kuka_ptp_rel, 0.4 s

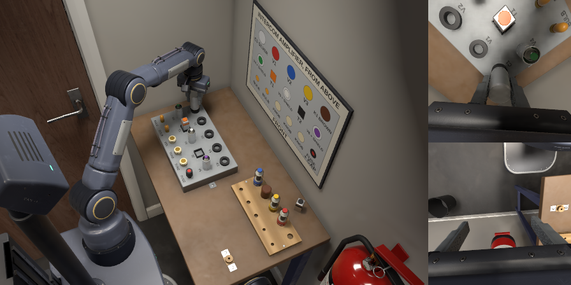R joints -19 -7 -18 108 -22 80 4, 330 -299 222, 0 0 -100, -3 100 0, 110. L joints 24 37 -13 58 -9 74 14, 503 532 105, 0 0 -100, -72 69 0, 33. Torso joints 495. Camera 166 -464 1224, 23 56 -80, 92 -39 0

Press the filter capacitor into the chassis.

R: PTP_REL {A1 -0.01, A2 0.11, A3 0.01, A4 -0.08, A5 0.03, A6 0.01, A7 0.02}
L: PTP_REL {A1 0.19, A2 0.45, A3 -0.03, A4 0.91, A5 0.04, A6 -1.53, A7 0.10}
L: GRIP(0.0)
